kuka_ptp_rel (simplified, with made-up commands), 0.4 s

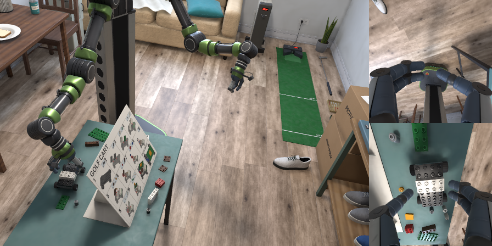R joints 64 43 44 39 -93 82, 409 -746 77, -2 0 -100, -83 -55 2, 69, tips 0 -43 143, 12 43 144, -12 43 144. L joints 0 33 78 41 -104 105, 655 153 170, 0 0 -100, 5 -100 0, 20, tips 0 19 129, 12 -18 131, -12 -18 131. Torso joints 622. Base. Camera 1269 -1211 1142, -42 64 -64, 78 62 10

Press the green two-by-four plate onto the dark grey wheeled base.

R: PTP_REL {A1 -0.12, A2 -1.55, A3 7.15, A4 0.32, A5 -4.29, A6 3.61}
R: GRIP(50.6)
R: SET_thumb({thumb_x 0.0, thumb_y 12.3, thumb_z -14.0})
R: SET_index({index_x 0.0, index_y -12.3, index_z -13.9})
R: SET_middle({middle_x 0.0, middle_y -12.8, middle_z -14.3})
L: PTP_REL {A1 0.10, A2 0.36, A3 -0.54, A4 0.00, A5 0.08, A6 -0.19}
L: GRIP(20.5)
